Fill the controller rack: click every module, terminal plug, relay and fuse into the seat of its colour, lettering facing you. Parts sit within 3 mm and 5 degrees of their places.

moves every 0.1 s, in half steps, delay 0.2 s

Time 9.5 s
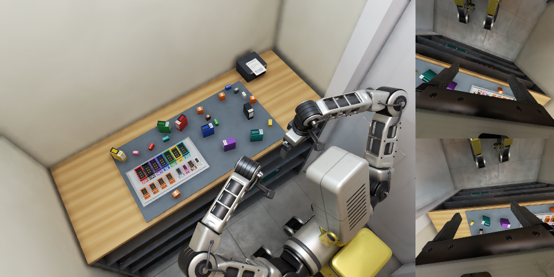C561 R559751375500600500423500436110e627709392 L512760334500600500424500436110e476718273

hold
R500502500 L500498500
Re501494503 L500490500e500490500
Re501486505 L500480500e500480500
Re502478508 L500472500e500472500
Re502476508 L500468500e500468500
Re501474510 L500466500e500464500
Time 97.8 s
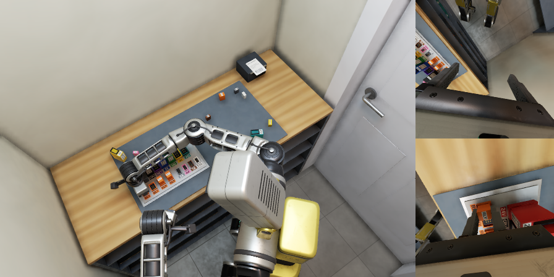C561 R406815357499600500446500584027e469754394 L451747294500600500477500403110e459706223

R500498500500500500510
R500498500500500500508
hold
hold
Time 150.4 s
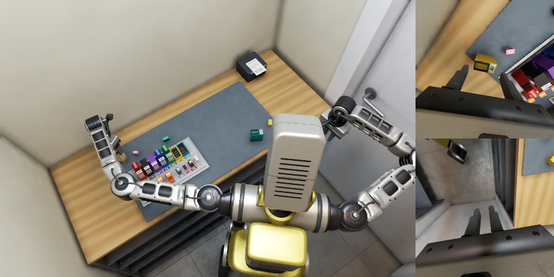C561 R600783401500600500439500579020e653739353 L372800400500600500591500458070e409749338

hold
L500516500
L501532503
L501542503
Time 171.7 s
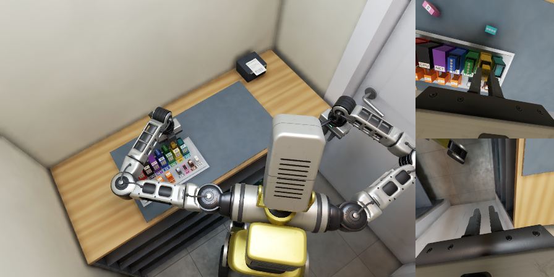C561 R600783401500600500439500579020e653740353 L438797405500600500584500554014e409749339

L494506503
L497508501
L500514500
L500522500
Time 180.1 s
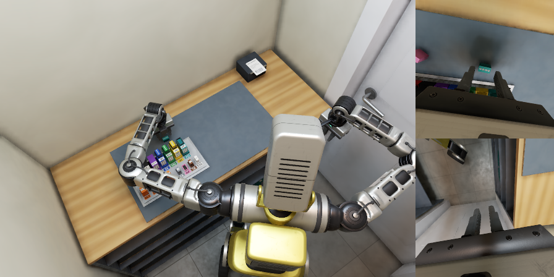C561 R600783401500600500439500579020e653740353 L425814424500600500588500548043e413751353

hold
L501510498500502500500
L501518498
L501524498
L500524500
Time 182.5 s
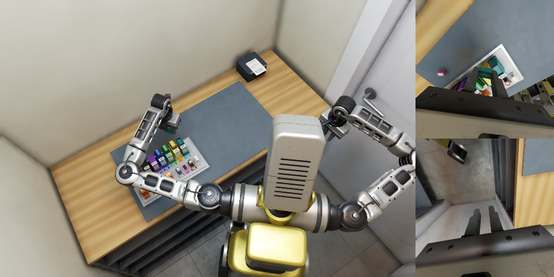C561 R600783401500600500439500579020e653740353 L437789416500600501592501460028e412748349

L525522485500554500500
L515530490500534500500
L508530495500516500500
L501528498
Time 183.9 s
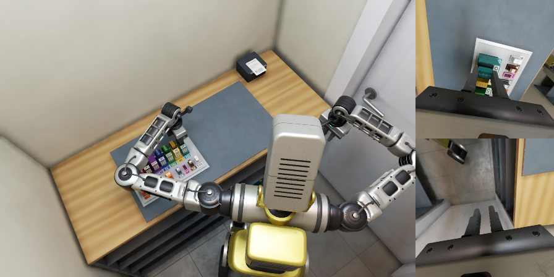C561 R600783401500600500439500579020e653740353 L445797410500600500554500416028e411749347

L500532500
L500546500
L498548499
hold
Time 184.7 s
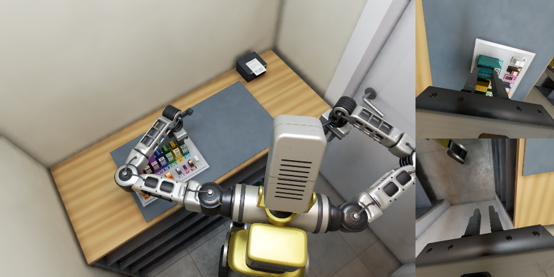C561 R600783400500600500439500579020e653740353 L445801410499600501554501416029e411749347

hold
hold
L498498499497500501510
L498498499497500501508
hold
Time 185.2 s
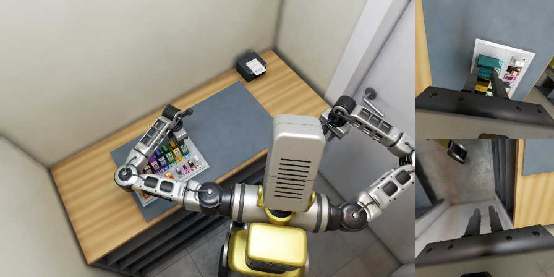C561 R600783401500600500439500579020e653740353 L445801410500600501554501416029e411749347

hold
hold
hold
L500476500
L494454499500502500490
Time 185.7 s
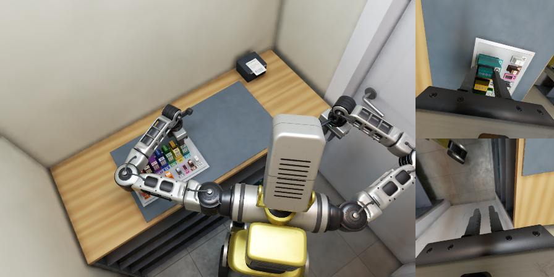C561 R600783401500600500439500579020e653740353 L445800410499600500554500416037e411749347

L469452498500512500500
L439468494500522500500
L405484492500532500500
L381496490500540500500
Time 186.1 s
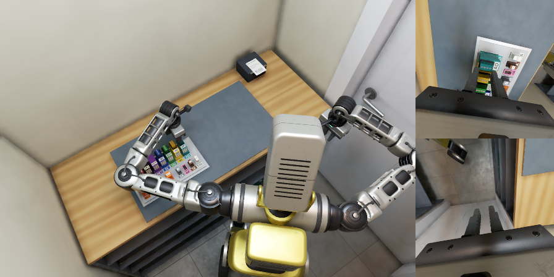C561 R600783401500600500439500579020e653740353 L443793410499600500551500414027e411749346

L370510488500544500500
L368522487500546500500
L374536489500544500500
L385544490500540500500
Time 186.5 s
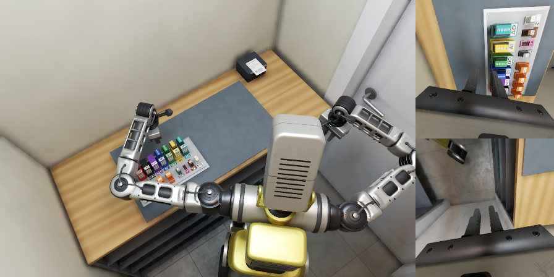C561 R600783401500600500439500579020e653740353 L419792408500600500526500403027e409748337

L412550492501532503500
L440554495501522503500
L469552498
L490548501500504500500
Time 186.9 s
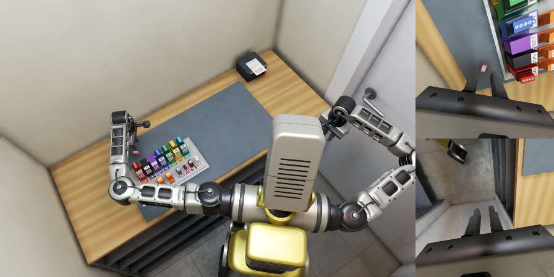C561 R600783401500600500439500579020e653740353 L395800405500600500498500400027e409747334

L500538500
L502526501
L500514500
hold
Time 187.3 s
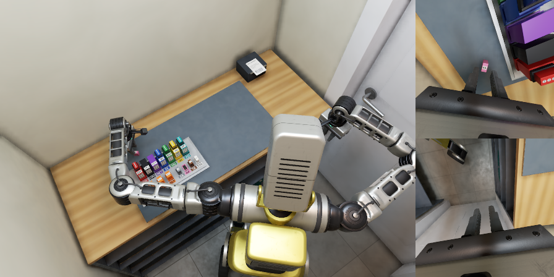C561 R600783401500600500439500579020e653740353 L391810404500600500493500400027e409748335

hold
hold
L502510501
L502520501
L500528500500502500500
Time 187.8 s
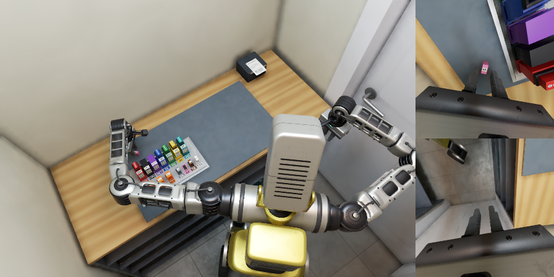C561 R600783401500600500439500579020e653740353 L391812404500600500493500400027e409748335

L500528500
L500522500
L500512500
L500506500
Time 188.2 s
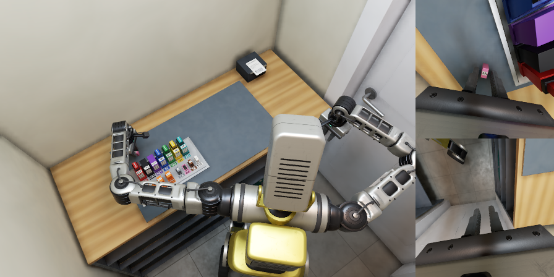C561 R600783401500600500439500579020e653740353 L391817404500600500492500400027e409748336

hold
hold
L500500500500500500473
hold
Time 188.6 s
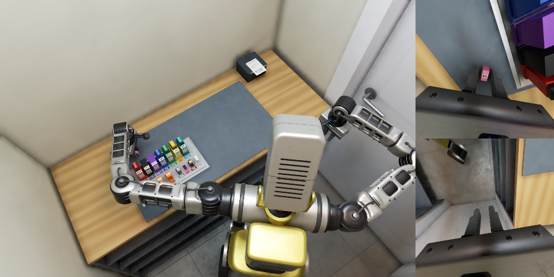C561 R600783401500600500439500579020e653740353 L391819405500600500492500400027e409748336

hold
L500502500
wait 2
L504472498500494500500
L513440494500484500500e495500481
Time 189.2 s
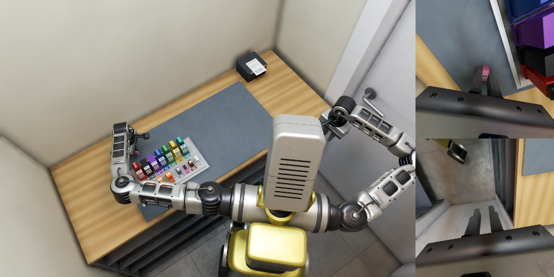C561 R600783401500600500439500579020e653740353 L391819405500600500492500400011e409748336

L535414488500462500500e495498469
L558402481500438500500e495498465
L575400475500418500500
L585408471498408499500
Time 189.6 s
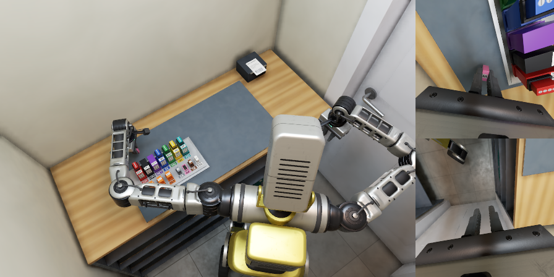C561 R600783401500600500439500579020e653740353 L395808403500600500506500400011e408748332

L588430468498404499500
L589454467499402497500
L589480467499402497500
L590502469499402497500e499502490
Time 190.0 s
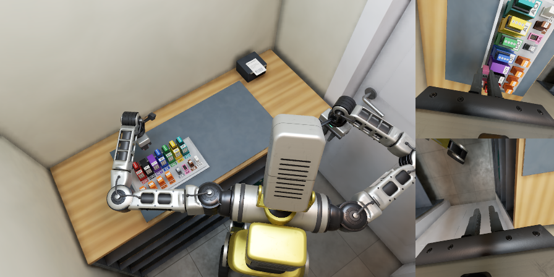C561 R600783401500600500439500579020e653740353 L412789398499600500565501424011e408747327

L590524469498400499500e499506495
L590538469501402498500
L585548471501408498500
L576556473499416497500
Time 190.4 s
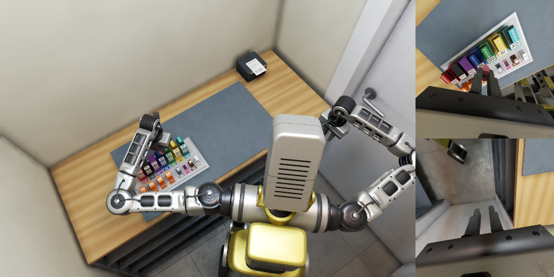C561 R600783401500600500439500579020e653740353 L431789391499600500599501486011e408747324

L559560479498434499500
L540558487500454500500
L520554493501474498500
L506550497
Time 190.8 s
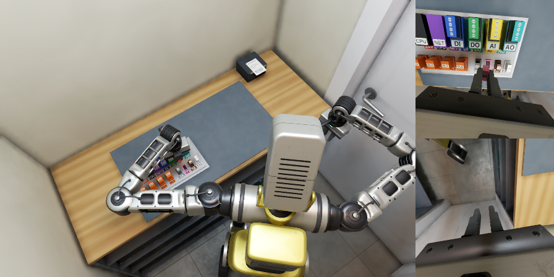C561 R600783401500600500439500579020e653740353 L447800386499600500590500544011e408747325

L500538500
L500526500
L500514500
hold
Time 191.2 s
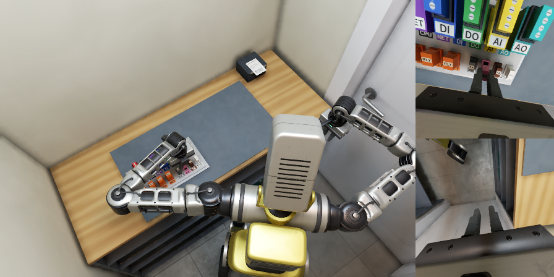C561 R600783401500600500439500579020e653740353 L450811385500600500584500554011e408746326

hold
hold
L502504501
L502510501
L502516501
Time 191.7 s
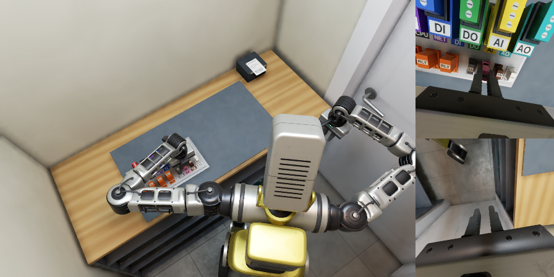C561 R600783401500600500439500579020e653740353 L450812385500600501584500554011e408746327

L500520500
L500530500
L500540500
L500540500
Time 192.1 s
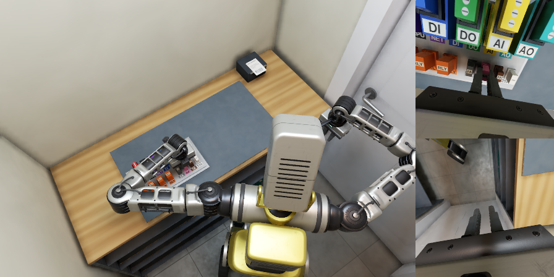C561 R600783401500600500439500579020e653740353 L450815385500600501584500554011e408746328

L500536500498500499500
L500520500
L501504498
L501500498
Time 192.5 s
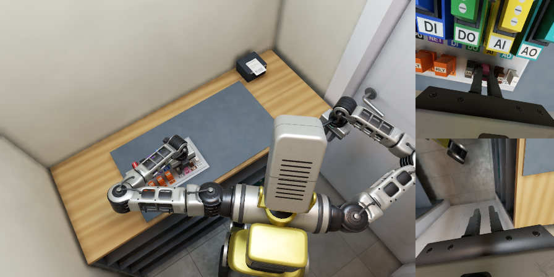C561 R601783400500600500439500579020e653740353 L450816385500600501584500554011e408746328

hold
hold
hold
L500498500498500499510
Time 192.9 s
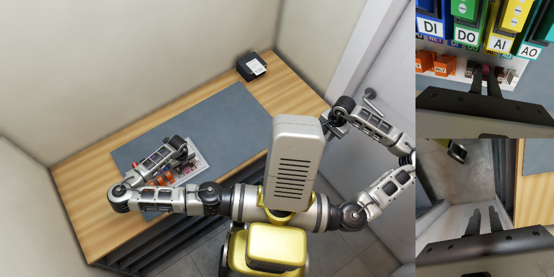C561 R600783401500600500439500579020e653740353 L450816385500600501584500554011e408746328

L500498500498500499508
hold
L500500500
hold
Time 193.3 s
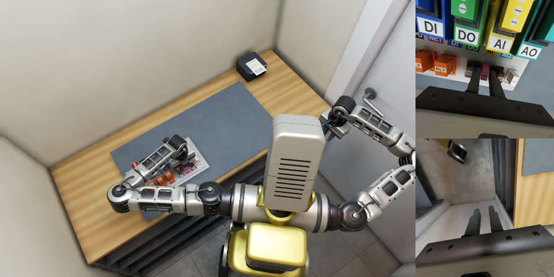C561 R600783401500600500439500579020e653740353 L450816385500600500584500554019e408746328

hold
L500478500e499508495
L502456501
L515440506500506500500
L532434512500516500540
L563428523500530500540
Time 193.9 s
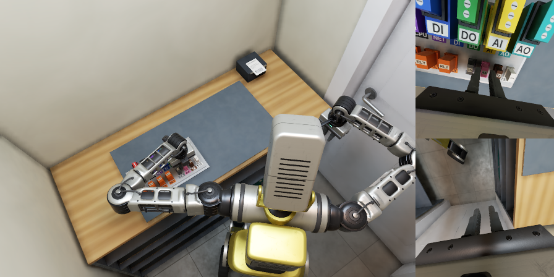C561 R600783401500600500439500579020e653740353 L450810385500600500584500554019e408747328

L588424531500542500540
L598424535499548502534
L594428534499546502500
L575434526500536500500
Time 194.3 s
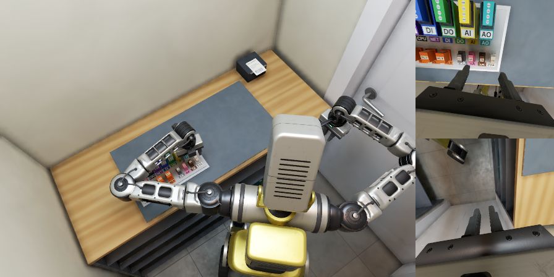C561 R600783401500600500439500579020e653740353 L462796390500600500593500535065e410748341

L553440517501524498500
L527450509499512497500e523482537
L510464503498504499500e510482515
L502488501
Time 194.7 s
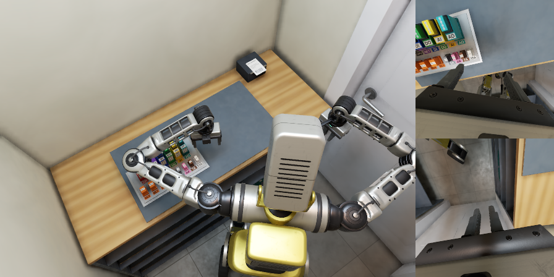C561 R600783401500600500439500579020e653740353 L478781396499600500600501509090e418747363

L500504500
L500508500
hold
hold
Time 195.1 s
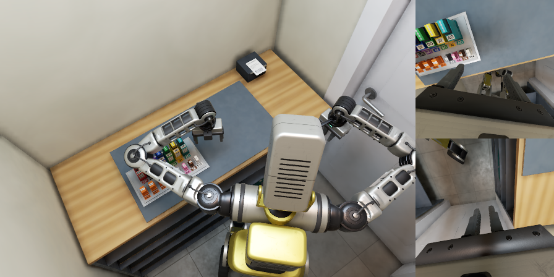C561 R600783401500600500439500579020e653740353 L480777396500600500600500507090e419745365

hold
hold
hold
hold
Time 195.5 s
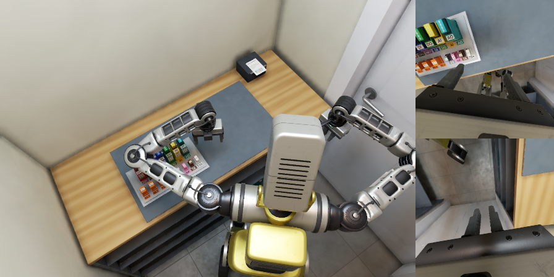C561 R600783401500600500439500579020e653740353 L480778396500600500600500507090e419745365

hold
hold
hold
hold
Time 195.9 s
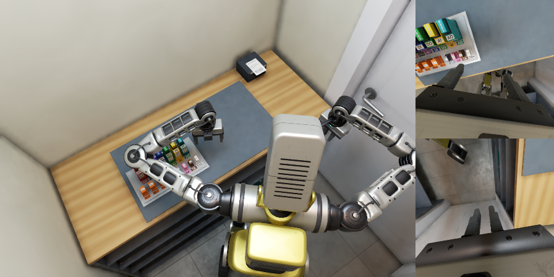C561 R600783401500600500439500579020e653740353 L480778396500600500600500507090e419745365

done
